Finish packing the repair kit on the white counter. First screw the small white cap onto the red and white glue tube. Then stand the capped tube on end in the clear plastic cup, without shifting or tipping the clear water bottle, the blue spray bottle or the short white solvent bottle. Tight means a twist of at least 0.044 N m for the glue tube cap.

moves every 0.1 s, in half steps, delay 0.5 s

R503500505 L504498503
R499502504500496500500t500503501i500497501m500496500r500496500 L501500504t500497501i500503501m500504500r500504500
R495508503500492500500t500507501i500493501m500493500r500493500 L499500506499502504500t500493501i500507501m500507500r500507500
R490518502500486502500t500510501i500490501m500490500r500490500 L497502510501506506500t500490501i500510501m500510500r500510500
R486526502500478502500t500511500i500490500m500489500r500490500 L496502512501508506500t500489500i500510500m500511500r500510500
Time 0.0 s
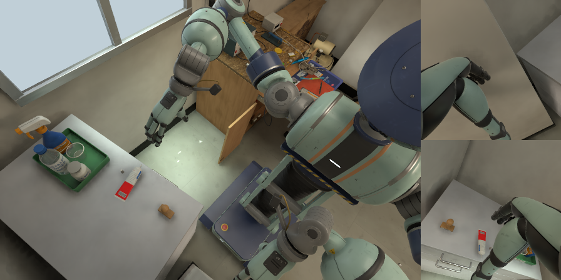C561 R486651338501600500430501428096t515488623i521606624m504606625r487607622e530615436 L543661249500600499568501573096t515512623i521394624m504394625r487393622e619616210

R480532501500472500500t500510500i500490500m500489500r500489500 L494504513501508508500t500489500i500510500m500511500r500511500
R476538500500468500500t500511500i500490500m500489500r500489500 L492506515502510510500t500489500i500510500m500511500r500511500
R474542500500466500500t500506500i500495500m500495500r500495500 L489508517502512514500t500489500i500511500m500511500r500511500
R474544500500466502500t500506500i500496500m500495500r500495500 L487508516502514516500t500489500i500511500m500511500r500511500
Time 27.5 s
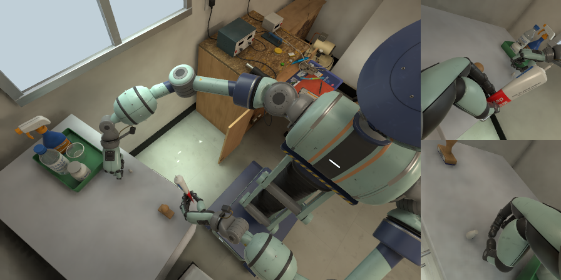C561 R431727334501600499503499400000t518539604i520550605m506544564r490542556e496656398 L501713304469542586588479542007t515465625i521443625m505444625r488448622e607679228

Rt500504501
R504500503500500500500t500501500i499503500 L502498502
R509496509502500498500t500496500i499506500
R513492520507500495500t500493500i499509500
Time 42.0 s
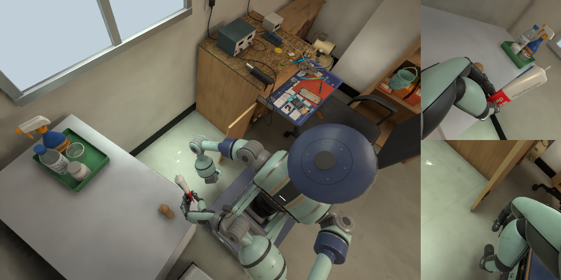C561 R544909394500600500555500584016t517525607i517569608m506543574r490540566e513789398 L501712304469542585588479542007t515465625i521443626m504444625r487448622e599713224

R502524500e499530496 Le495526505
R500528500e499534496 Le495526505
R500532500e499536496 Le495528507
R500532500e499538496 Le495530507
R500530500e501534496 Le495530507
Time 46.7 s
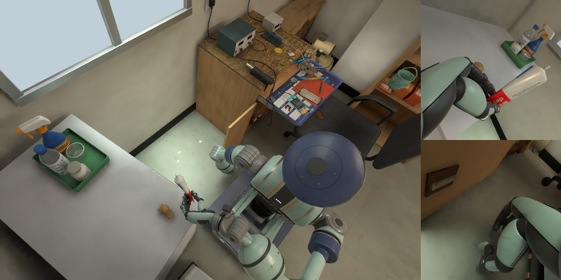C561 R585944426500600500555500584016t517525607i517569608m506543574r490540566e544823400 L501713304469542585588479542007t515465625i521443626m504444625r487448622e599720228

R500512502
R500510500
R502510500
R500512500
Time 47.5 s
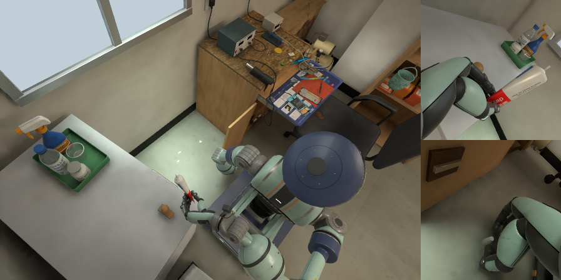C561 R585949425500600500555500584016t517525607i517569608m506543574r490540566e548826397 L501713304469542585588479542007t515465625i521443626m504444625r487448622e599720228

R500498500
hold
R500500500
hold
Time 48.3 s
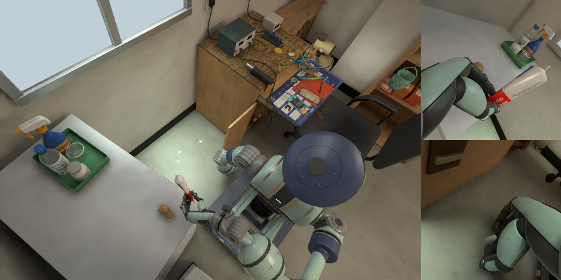C561 R585951425500600500555500584016t517525607i517569608m506543574r490540566e550827396 L501713304469542585588479542007t515465625i521443626m504444625r487448622e599720228

R494496497
hold
R500500500
hold
hold
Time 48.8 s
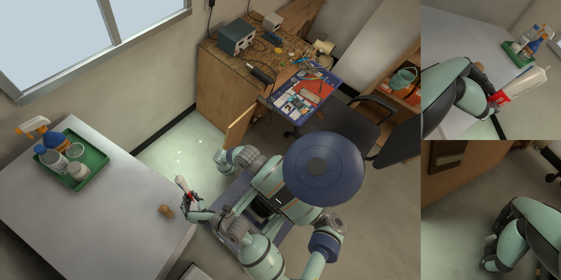C561 R584950425500600500555500584016t517525607i517569608m506543574r490540566e549826396 L501713304469542585588479542007t515465625i521443626m504444625r487448622e599720228

Rt500504500i500496500
Rt500505500i501495500
Ri501495500
Ri501495500
Rt500501500i500495500
Rt500501500i500495500
Rt500503500i500495500 Lm499501499
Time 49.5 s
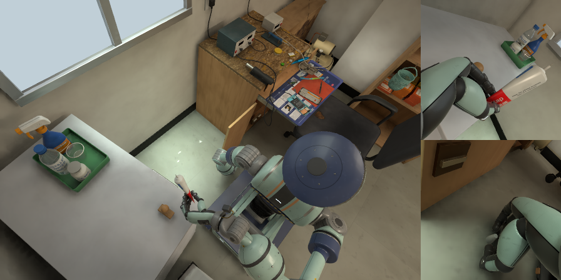C561 R584950425500600500555500584013t517527607i517567608m506543574r490540566e548826396 L501713304469542585588479542007t515465625i521443626m504444625r487448622e599720228

Rt500504500i501495500
Rt500504500i501495500
Rt500499499i500499499
Rt500501498i500497498m500500499r500500499
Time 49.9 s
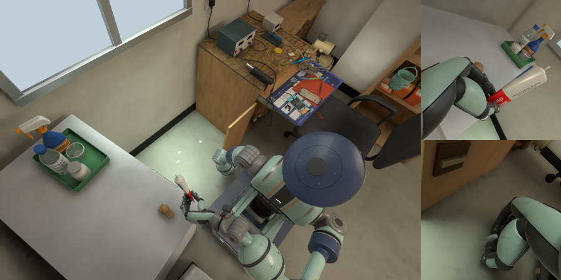C561 R584950425500600500555500584006t517531607i518561608m506543574r490540566e548826396 L501713304469542585588479542007t515465625i521443626m504444625r487448622e599720228

Rt501504497i501495497m500500497r500500497 Lt501482494m500500501
hold
Rt501506498i501495497m500500497r500500497
Ri501494497m500500497r500500497 Lt500483494m501504498
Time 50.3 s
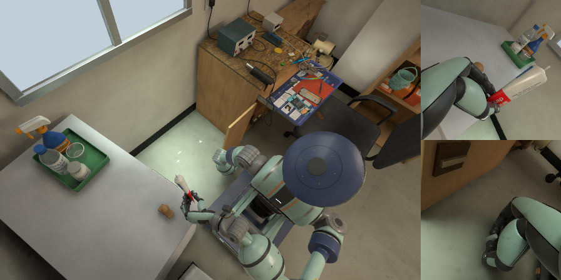C561 R584950425500600500555500584002t517533607i519556609m506543574r490540566e548826396 L501713304469542585588479542007t515465625i521443626m503444624r487448622e599720228

Rm500500497
Rm500500497r500500497
R500496500
R500494500m500500497r500501497
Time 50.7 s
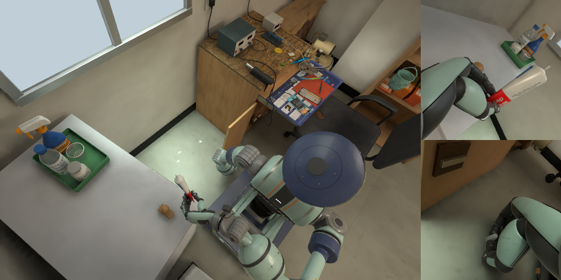C561 R584950425500600500555500584001t518534606i519556608m506543572r490540563e548826396 L501713304469542585588479542007t515465625i521443626m503444625r487448622e599720228

R500490500
R500486500m500500497r500501498
R500482500
R500482500m500501498r500501499
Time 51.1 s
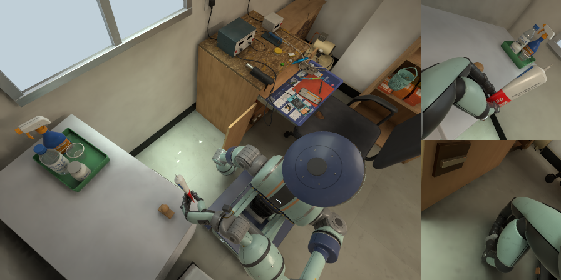C561 R584950425500600500555500584001t518534606i519556608m507543568r490540560e548826397 L501713304469542585588479542006t515465625i521443626m504445625r487448622e599720228

R500482500
R498480498
R496478497m500501499r500501499
R492476497
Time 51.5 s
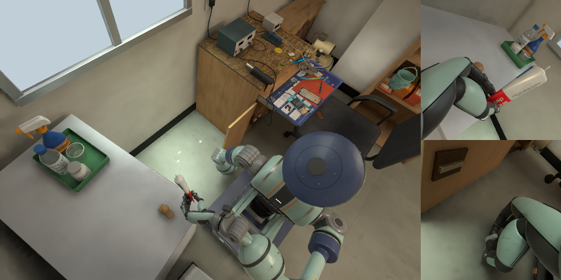C561 R584947425500600500555500584001t518534606i519556608m507544565r490541557e545824398 L501713304469542585588479542006t515465625i521443626m504445625r487448622e599720228

R491476493 Lt501482494m500502499
R489474490
R487474490
R487476490
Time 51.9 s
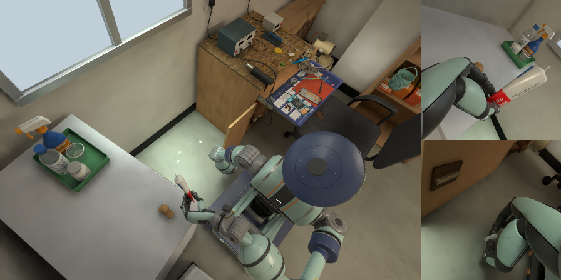C561 R583943425500600500555500584002t518534606i519556608m507544563r490542557e541821401 L501713304469542585588479542006t515465625i521443626m504445625r487448622e599720228

R491484493
R496492497
hold
R500500500
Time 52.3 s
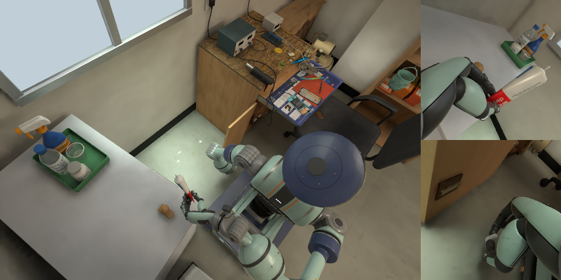C561 R581938423500600500555500584002t518534606i519556608m506545563r490543556e535817403 L501713304469542585588479542006t515465625i521443626m504444625r487448622e599720228

hold
hold
hold
R500502500
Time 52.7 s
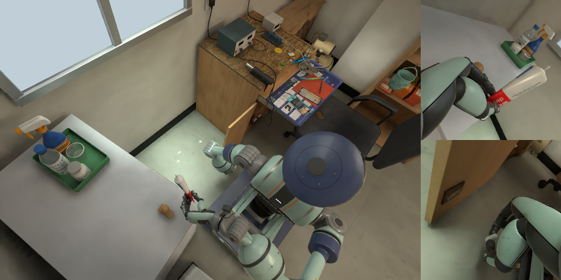C561 R580935422500600500555500584002t518534606i519556608m506545563r490543556e533816404 L501713304469542585588479542006t515465625i521443626m504444625r487448622e599720228

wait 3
L502500502
R502498500
R502494500
R500492500e497492495 Le497508495
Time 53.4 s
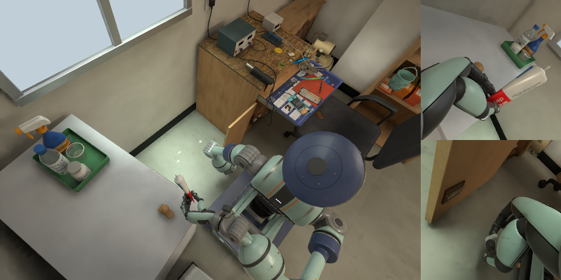C561 R580935422500600500555500584002t518534606i519556608m506545563r490543556e533816404 L501713304469542585588479542006t515465625i521443626m504444625r487448622e599720228

R500490500e499490494
R500488500e499488496 Lm500501499
R500488500e496488497
R500484500e496484499 Le497506493
R500482500e496480499 Le497504493
R502478502e498478498 Le497502491
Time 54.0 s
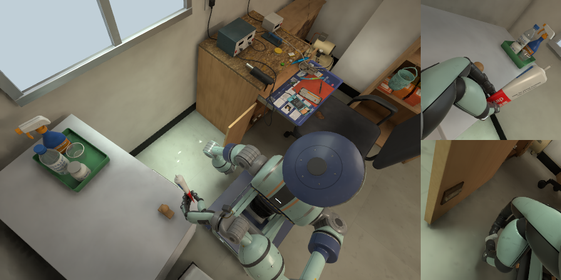C561 R580934421500600500555500584002t518534606i519556608m506545563r490543556e533814404 L501713304469542585588479542006t515465625i521443626m504444625r487448622e599719227

R502478500e498478498 Le497502491
R500476500e496474497 Le497500491
R500474500e496472497 Le497500491
R500470500e496470497 Le497498491
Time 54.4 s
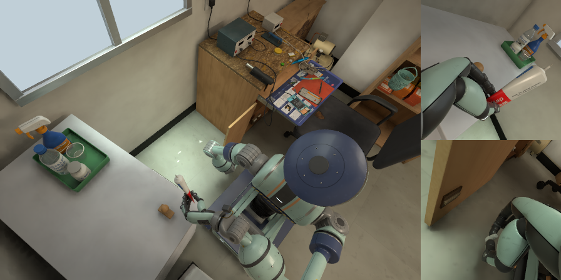C561 R580931421500600500555500584002t518534606i519556608m506545563r490543556e533811404 L501713304469542585588479542007t515465625i521443626m504444624r487448622e599717226

R500468500e496468497 Le497496491
R500466500e496466497 Le499496492
R500466500e496464497 L502500502e497496491
R502464500e497464495 Le497496491
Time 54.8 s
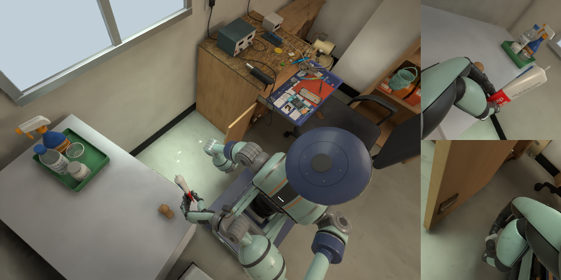C561 R580925422500600500555500584002t518534606i519556608m506545563r490543556e533806404 L501713304469542586588479542007t515465625i521443626m504444624r487448622e599715225

R502462500e496462497 Le499494492
R500460500e496460497 Lt502482494m500501500e499492492
R500458502e496458497 Le499492492
R500456502e496456497 Le499492492
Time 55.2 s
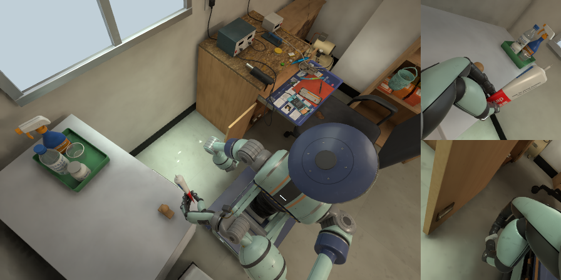C561 R580918421500600500555500584002t518534606i519556608m506545563r490543556e533798404 L501713304469542585588479542007t515465625i521443626m504444624r487448622e599711223

R502456500e496456497 Le499492492
R502456500e494456497 Le499494494
R502454500e494456499 Le499494494
R500454500e492454499 Le499492496
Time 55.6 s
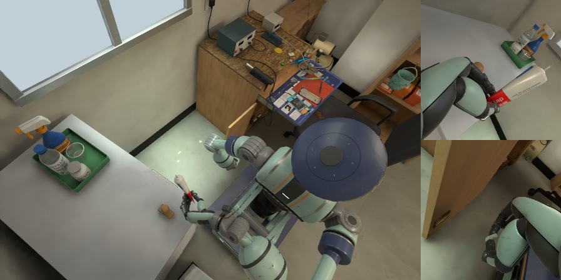C561 R580910421500600500555500584002t518534606i519556608m506545563r490543556e533790404 L501713304469542586588479542007t515465625i521443626m504444625r487448622e600707222

R500454500e492454499 Le501492496
R500454500e492454499 Le501494496
R500454500e494454499 Le501492496
R500454502e494454499 Le500490498
